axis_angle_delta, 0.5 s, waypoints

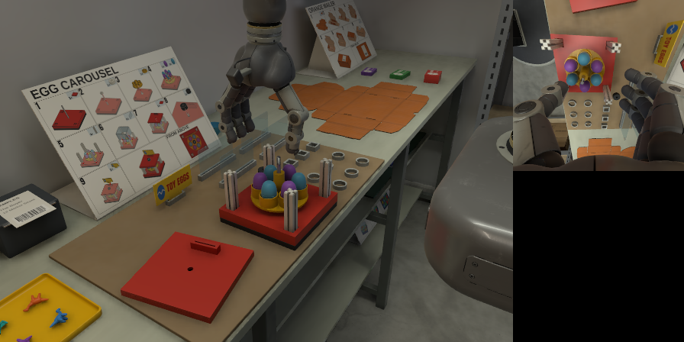R 531 -95 984, 6 0 -100, 100 2 6, 94, tips 0 -66 176, 30 52 178, 0 51 178, -30 52 178. Base. Camera 87 510 1314, 53 -70 -48, -81 -59 -4

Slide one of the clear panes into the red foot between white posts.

position: 6.9 -4.2 -0.3; rotation: -0.71 0.69 -0.13 1.2; gripper: 5.3; thumb: 0.0 2.0 0.0; index: 0.0 -2.3 0.0; middle: 0.0 -2.3 0.0; ring: 0.0 -2.3 0.0
base: 0.0 0.0 0.0
